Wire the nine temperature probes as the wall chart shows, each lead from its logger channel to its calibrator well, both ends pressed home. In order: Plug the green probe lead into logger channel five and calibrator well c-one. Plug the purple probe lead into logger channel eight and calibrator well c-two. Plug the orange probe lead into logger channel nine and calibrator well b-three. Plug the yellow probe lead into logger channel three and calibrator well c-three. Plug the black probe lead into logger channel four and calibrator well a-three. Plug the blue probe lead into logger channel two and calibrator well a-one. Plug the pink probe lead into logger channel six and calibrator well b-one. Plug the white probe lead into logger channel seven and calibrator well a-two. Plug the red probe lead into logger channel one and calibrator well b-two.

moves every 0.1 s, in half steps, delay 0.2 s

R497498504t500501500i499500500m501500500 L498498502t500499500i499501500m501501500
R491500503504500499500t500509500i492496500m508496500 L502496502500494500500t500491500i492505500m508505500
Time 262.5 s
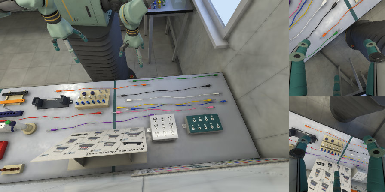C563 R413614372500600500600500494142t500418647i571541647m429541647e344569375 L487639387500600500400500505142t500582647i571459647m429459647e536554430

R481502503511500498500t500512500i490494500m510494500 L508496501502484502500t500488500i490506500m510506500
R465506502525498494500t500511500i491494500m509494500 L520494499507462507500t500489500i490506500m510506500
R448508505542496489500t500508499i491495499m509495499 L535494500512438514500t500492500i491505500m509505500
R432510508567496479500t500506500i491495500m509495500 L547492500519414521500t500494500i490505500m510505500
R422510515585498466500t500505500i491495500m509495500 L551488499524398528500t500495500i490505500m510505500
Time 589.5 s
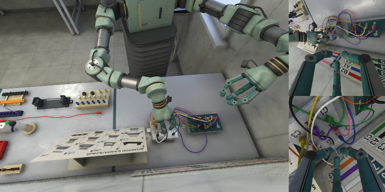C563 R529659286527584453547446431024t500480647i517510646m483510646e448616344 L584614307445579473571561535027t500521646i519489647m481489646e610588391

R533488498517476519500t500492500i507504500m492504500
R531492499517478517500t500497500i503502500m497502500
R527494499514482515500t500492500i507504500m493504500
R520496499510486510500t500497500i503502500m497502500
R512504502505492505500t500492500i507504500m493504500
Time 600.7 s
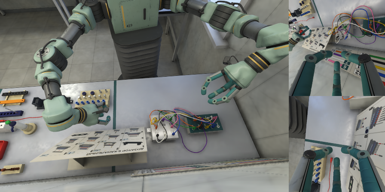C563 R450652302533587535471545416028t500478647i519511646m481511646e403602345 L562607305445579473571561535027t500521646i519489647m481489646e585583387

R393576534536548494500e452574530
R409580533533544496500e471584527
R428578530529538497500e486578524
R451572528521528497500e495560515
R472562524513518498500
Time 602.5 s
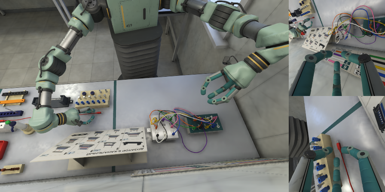C563 R422681312557571543444571457028t500478647i519511646m481511646e386625357 L562607305445579473571561535027t500521646i519489647m481489646e585583387

R512506510500496500500
R521516518500494500500
R530528525500492500500
R530532525500492502500
R525530523
R517526517
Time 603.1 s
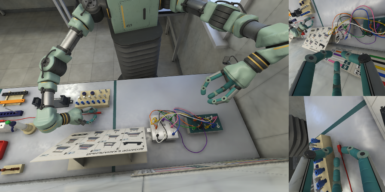C563 R425684315555571544445571456028t500478647i519511646m481511646e386627358 L562607305445579473571561535027t500521646i519489647m481489646e584583387

R510518512
R507512507t500503500i498499500m503499500
Rt500506498i493497498m507497498
R503506505t500513494i485493493m515493493
Rt500519490i478489487m522489487
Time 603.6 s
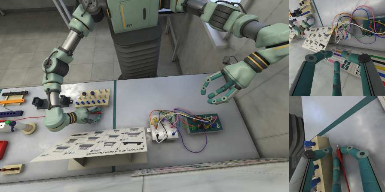C563 R428689317554571545446570454025t500479647i518509646m481509646e386630359 L562606305445579473571561535027t500521646i519489647m481489646e584583387

Rt500519489i477488484m523488484
Rt500513493i478490485m522490485
Rt500509495i477491485
Rt500508496i477492485m522492486
hold
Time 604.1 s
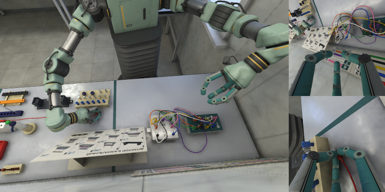C563 R429690317554571546446571455003t500494640i512502643m489502642e387631359 L562607305445579473571561535027t500521646i519489647m481489646e584583387

Ri476492484
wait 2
R502488502
R504476501i476493484m523493485
R512460500t500507496
R524450500i475493483
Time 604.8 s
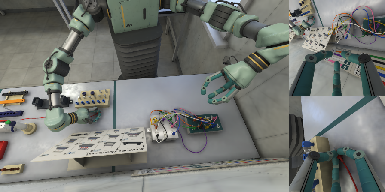C563 R429690318554571546446571455003t500494640i511502643m489502643e387631359 L562607305445579473571561535027t500521646i519489647m481489646e584583387

R542444503m523493485
R562444507t500507497
R583450512m523494485
R602456520500502498500t500506497i475493483
R619462527500504498500
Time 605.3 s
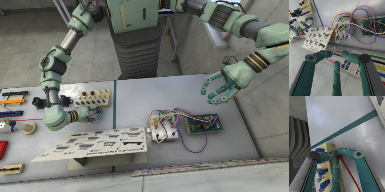C563 R435681317554571546445570454003t500495640i511503643m489503643e385627358 L562606305445579473571561535027t500521646i519489647m481489646e584583387

R630468533500506500500i474493482m524493484
R640474538500508500500
R643478543500508500500i474494482m524494484
R644484547500508498500
R643486551500506498500
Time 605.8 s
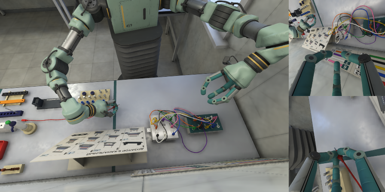C563 R461673322555571544444570456002t500495641i511503643m489503643e390626355 L562607305445579473571561535027t500521646i519489647m481489646e584583387

R643492553500506500500t500505497i473494482e575526478
R641492553500508500500
R641496553498508500500
R641498553498508498500t500504498i473494481m525494484
R641500553498508498500
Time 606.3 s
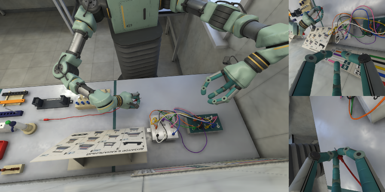C563 R494671333557571541442570459002t500495640i511503643m489503643e403631351 L562607305445579473571561535027t500521646i519489647m481489646e584583387

R641502551500508500500
R642502549500508500500m525494483
R642504545500508500500i472494481e624516501
R643508543498510500500i472494480
R643510541498514500500t500503498
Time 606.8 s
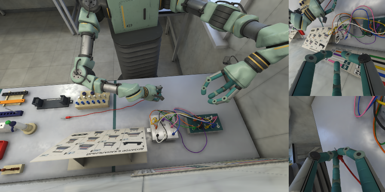C563 R526671344559571538440570463002t500495641i511503643m489503643e425633347 L562607305445579473571561535027t500521646i519489647m481489646e584583387

R643512539498520500500
R642514535500526498500
R641516530500528498500t500503499m526494483
R636520525498526500500
R624522519498524500500i471494480
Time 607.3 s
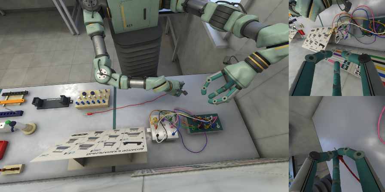C563 R559674352563571531436570470003t500495640i511503643m489503643e453636351 L562607305445579473571561535027t500521646i519489647m481489646e585583387

R613526514498524500500i471494479
R594532508498522498500m526494482
R578536505498518500500t500502499
R557540502498512500500
R541538499500508500500
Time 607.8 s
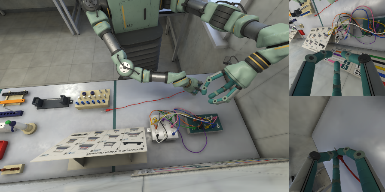C563 R588680356568571519431570482003t500495641i511503643m489503643e479635362 L562607305445579473571561535027t500521646i519489647m481489646e584583387

R522536500m527495482
R510528502i472494480
hold
R496502501t500501499
Ri472495481
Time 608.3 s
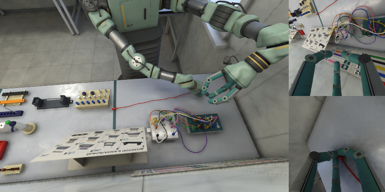C563 R597689356569571515430570486002t500495641i511503643m489503643e491636373 L562607305445579473571561535027t500521646i519489647m481489646e584583387

Rt500501500
Ri472495480
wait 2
Rt500501500i486495492m514496492
Rt500500499i499500500m501500500
Rt500498500i501501500m499501500
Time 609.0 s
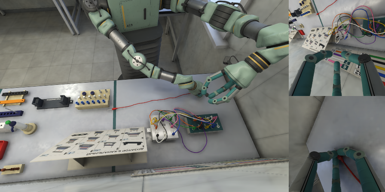C563 R597690356569571514430570486002t500495641i511503643m489503643e492636373 L562607305445579473571561535027t500521646i519489647m481489646e584583387

Rt500497500i502502500m498502500
Rt500496501i502502500m498502500
Ri502502500m498502500
Rt500498500
Rt500495502i501502501m499502501
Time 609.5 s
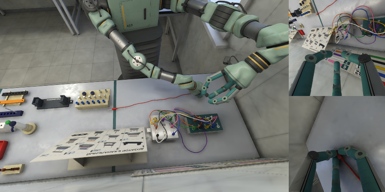C563 R597690356569571514430570486009t500491642i514504643m486504643e492636373 L562607305445579473571561535027t500521646i519489647m481489646e584583387

R495496503t500492503i503504502m498504502
Rt500491504i503504503m497505503
R493490503t500493503i503504502m497504502
R489482502i504504502m496504502
R480466499i503504502m497504502e475490471
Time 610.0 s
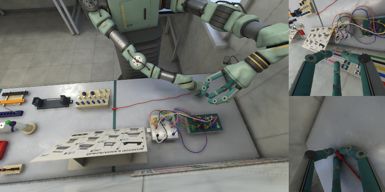C563 R597690356569571514430570486019t500482645i516507645m484507645e492636373 L562607305445579473571561535027t500521646i519489647m481489646e584583387

R470448499i502502501m498502501e461486455
R452434496494494501500t500499500e449478441
R436426495487482504500e442470439
R422428491478468508500t500499500
R419438490469454513500
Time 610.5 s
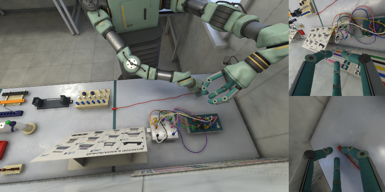C563 R592681355568572514430570483027t500479646i519511647m481511647e485634366 L562607305445579473571561535027t500521646i519489647m481489646e584583387

R419450490465444514500
R419460490461440516500
R417466488463440516500
R417472490464438518500
R417476490468436521500
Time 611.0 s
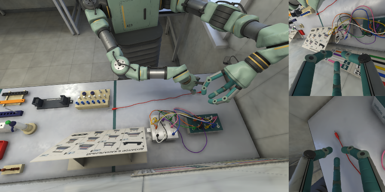C563 R574670352555582518438554443028t500478646i519511647m481511647e473625354 L562607305445579473571561535027t500521646i519489647m481489646e584583387

R417480488470436521500
R415482487472436522500
R415486487474436522500
R415488487476434522500
R415492485480434523500
